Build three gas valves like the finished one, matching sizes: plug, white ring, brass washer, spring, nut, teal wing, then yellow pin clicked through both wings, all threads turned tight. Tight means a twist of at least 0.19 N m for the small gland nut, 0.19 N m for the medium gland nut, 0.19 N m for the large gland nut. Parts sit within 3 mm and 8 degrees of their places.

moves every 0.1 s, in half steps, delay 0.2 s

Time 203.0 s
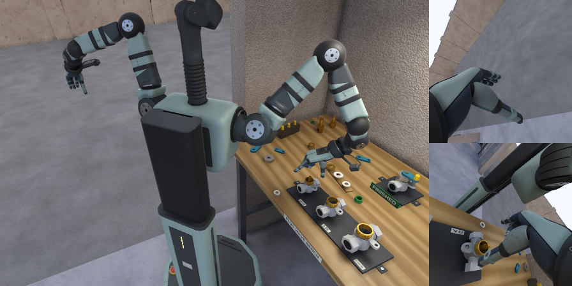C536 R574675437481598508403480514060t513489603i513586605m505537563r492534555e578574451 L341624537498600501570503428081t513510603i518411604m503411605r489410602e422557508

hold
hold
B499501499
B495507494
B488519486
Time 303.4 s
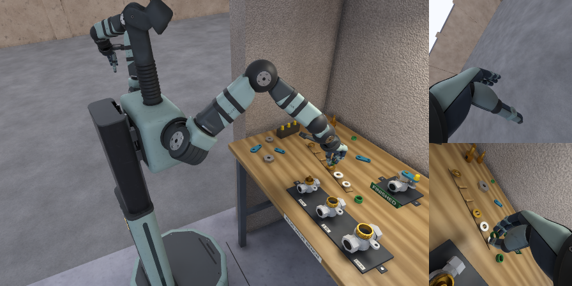C536 R589675448502600501583498556013t513527604i520553605m506552605r492536547e524576433 L362624601499600502523503403081t513510603i518411604m503411605r489410602e417556534

R428504483500490502500
R447506488500492502500
R466512491
R481514493500498500500
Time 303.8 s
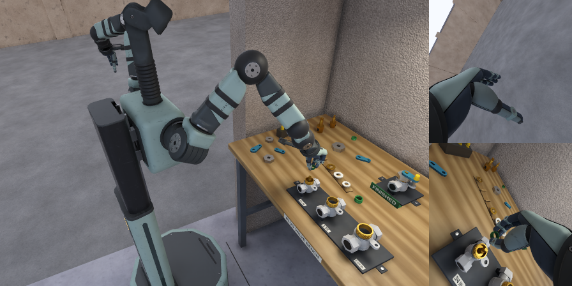C536 R576675446501600501579498561013t513527604i520553605m506552605r492536547e519571430 L362624601499600502523503403081t513510603i518411604m503411605r489410602e417556534

R491510495500498500500
hold
hold
hold
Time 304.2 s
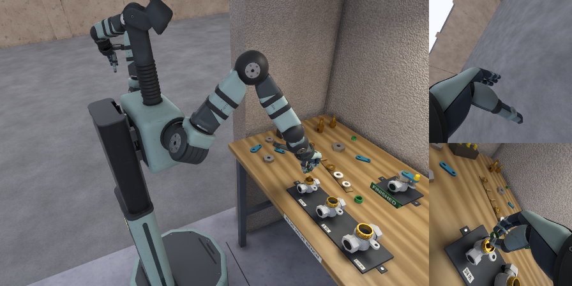C536 R574677445501600501578499562013t513527604i520553605m506552605r492536547e519571429 L362624601499600502523503403081t513510603i518411604m503411605r489410602e417556534

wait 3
R502500489
R507500481500500502500
R508498476498500502500
R506498477
R504498485
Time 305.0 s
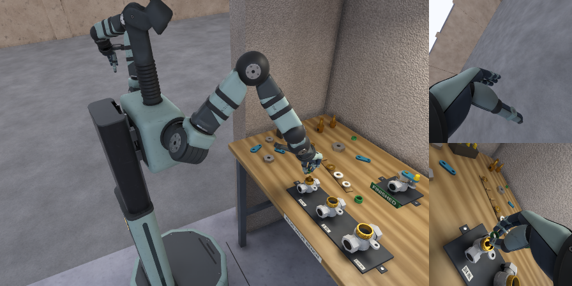C536 R575677442500600501578499562013t513527604i520553605m506552605r492536547e520572427 L362624601499600502523502403081t513510603i518411604m503411605r489410602e417556534

hold
hold
hold
hold
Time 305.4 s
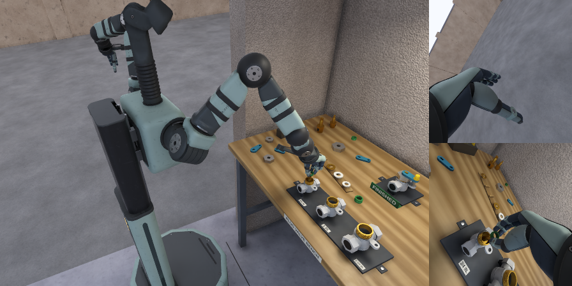C536 R576677440500600500578500563013t513527604i520553605m506552605r492536547e521572426 L362624601499600502523502403081t513510603i518411604m503411605r489410602e417556534

R498506498
R498514498502500500500
R500520498
R500520498500498500500
R498516500500486500500
